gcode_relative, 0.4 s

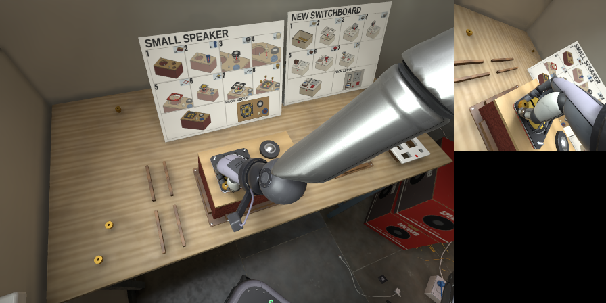R 431 -203 144, 0 1 -100, 96 -29 0, 6, tips 11 26 104, 14 50 104, 5 38 53, -9 36 47. Base. Camera 346 -8 630, 23 -47 -85, -82 -57 9

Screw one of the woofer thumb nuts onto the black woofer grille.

G91 G1 X-0.5 Y0.0 Z0.0 A0.2 B-0.4 C-46.2 S0.0
M100 (thumb) 1.5 0.2 -1.0
